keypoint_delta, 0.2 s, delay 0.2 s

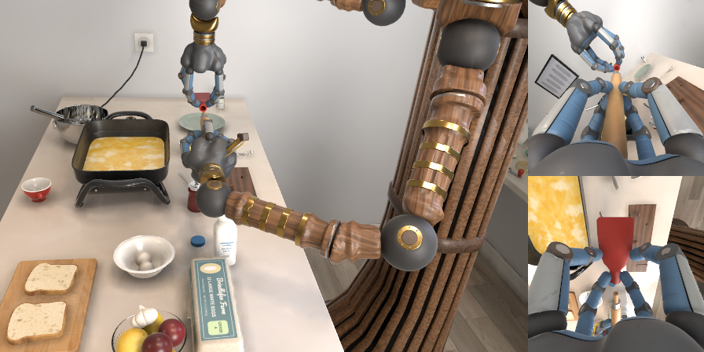R -144 522 1365, -2 100 9, 81 7 -58, 47, tips 0 -46 177, 46 0 177, 2 21 177, -23 -3 177. L -113 545 1170, -16 -8 98, 99 0 16, 21, tips 0 20 178, 20 0 179, 0 -20 179, -20 0 178. Base. Camera 844, 4 49 87, 100 -8 0

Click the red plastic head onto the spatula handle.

R504501474513499495489498513t500502499i493498498m496494498r508504497 L500500500485500497515500502t500487493i478498488m502522487r518498490 B500500500
